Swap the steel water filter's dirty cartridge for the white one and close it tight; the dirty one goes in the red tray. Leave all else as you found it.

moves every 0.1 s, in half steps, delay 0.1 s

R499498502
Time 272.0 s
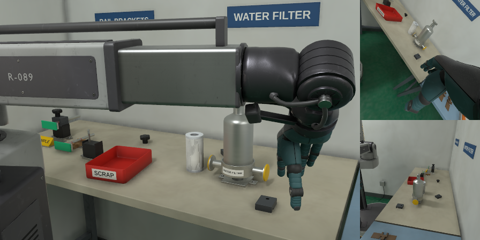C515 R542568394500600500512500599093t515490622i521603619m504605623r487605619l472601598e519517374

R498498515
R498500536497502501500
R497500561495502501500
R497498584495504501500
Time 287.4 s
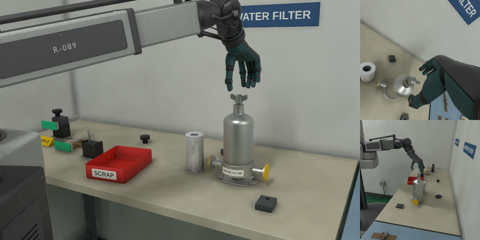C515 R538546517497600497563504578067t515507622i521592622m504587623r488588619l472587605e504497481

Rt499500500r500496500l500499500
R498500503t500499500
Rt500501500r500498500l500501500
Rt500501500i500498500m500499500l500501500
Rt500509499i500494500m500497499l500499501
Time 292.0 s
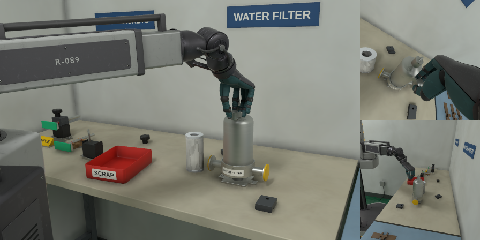C515 R532567499500600501576500565013t515531622i521559622m504560623r487555620l472556607e490518466

R482574452499534502500
R482580455499528502500
R485586459498516499500
R485592463
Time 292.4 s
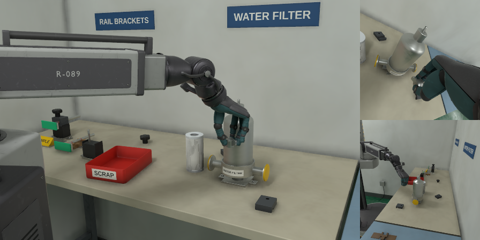C515 R529581489499600501588500547013t515531622i521558622m504559623r488555620l472556607e485528461

R487598471
R492600479
R496594486
R497584494
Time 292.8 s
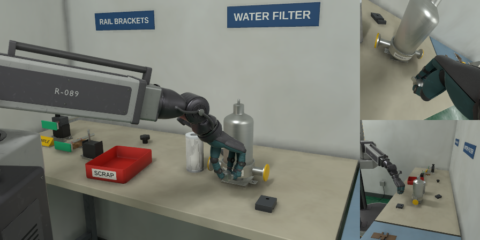C515 R526603482500600500589500545013t515531622i521558622m504559623r488555620l472556607e482545456

R498560499
R499538502
R499516502
Rt499510497i500496499m500496498r500498499
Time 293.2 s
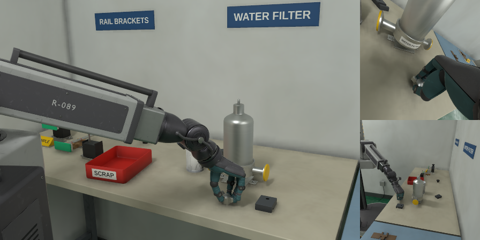C515 R526618481500600500589500545013t515531622i521558622m504559623r488555619l472556607e482557456

R501502503t499512496i500495499
R501502503t499514496m501495498
Rt499511497m501496499r500499500
R499500502t500504499i500499500m500499500
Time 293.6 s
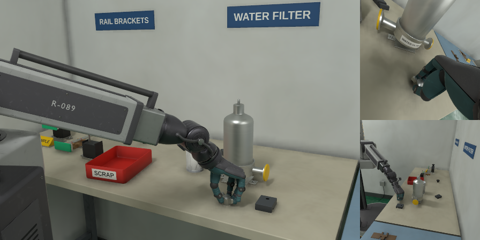C515 R526617481500600500589500545013t515530622i521558622m504559623r487555619l472556607e482557456

R499498502t500499500i500501500m499500500r501500500
Rm499501500r500501500l500501500
Rt500499500i500501500l500502500
Ri500501500m500501499r500501500
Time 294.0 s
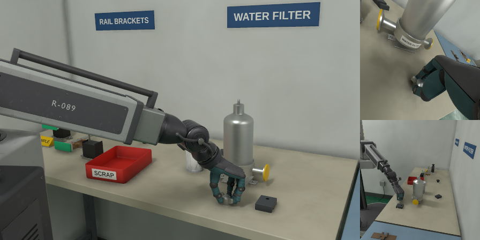C515 R526617481500600500589500545016t515528622i521559622m503560623r488556620l472556607e482557456

Rt500497500i500503501m500503500r500503500l500504500
Rt500494500i500508501m500508500r500507499l500507500
R499496502t500492500i500511501m501510500r500512500l500513500
R499478502t500492500i500513500m501511500r500514500l499515500
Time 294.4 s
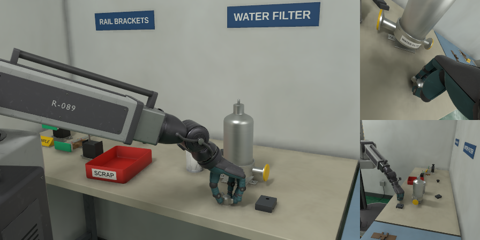C515 R526617481500600500589500545026t515524622i521565623m503566623r488561619l472562608e482557456

R501456503t500491500i500512500m501511500r500516500l499516499
R501428505t500490500i500511499m500511500r500515500l500514498
R503406511t500489500i500511500m500511500r500513500l501511498
R507398523t500489500i500511500m500511500r500512500l501509497
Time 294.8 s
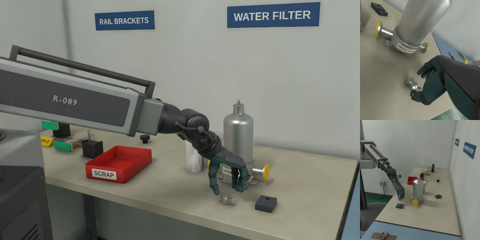C515 R526605482500600500589500545052t515513622i521580623m504580623r488580620l472582606e482545456

R510400534t500489500i500511499m500511500r500511500l500509497
R514416543508504502500t500489500i500510498m500511500r500511500l500510496
R518428548516508505500t500489500i500510498m500511500r500508500l500508497
R518442548523512509500t500489500i500510498m500511500r500511500l500508496
